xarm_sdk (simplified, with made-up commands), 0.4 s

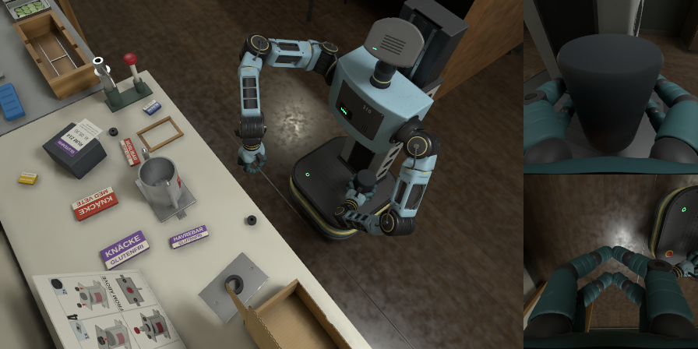R 501 -91 703, -1 1 -100, -100 -1 1, 0, tips 19 -5 130, 19 8 131, -19 9 130, -19 -4 130. L 20 105 361, -92 -34 -18, -35 94 0, 81, tips 19 48 131, 19 -49 131, -19 -50 131, -19 49 131. Base. Camera 920 473 1839, -32 -39 -86, -80 59 3
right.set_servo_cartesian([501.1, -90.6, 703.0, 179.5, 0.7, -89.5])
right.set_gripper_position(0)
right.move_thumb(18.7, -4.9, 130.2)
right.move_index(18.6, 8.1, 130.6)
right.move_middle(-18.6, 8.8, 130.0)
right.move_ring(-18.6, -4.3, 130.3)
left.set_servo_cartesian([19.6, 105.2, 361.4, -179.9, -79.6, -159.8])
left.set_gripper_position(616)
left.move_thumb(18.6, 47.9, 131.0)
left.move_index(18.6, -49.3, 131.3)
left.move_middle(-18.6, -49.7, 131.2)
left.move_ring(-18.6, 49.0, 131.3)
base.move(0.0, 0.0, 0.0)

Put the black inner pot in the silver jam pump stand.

right.set_servo_cartesian([501.1, -90.6, 703.0, 179.5, 0.6, -89.5])
right.move_thumb(18.8, -3.4, 129.9)
right.move_index(18.6, 4.4, 129.1)
right.move_middle(-18.6, 5.5, 128.5)
right.move_ring(-18.6, -1.1, 128.9)
left.set_servo_cartesian([76.0, 126.7, 395.1, -179.9, -79.9, -159.8])
left.set_gripper_position(503)
left.move_thumb(18.6, 36.3, 131.8)
left.move_index(18.6, -31.1, 131.9)
left.move_middle(-18.6, -31.6, 131.9)
left.move_ring(-18.6, 31.3, 131.9)
base.move(0.2, 0.0, 0.0)
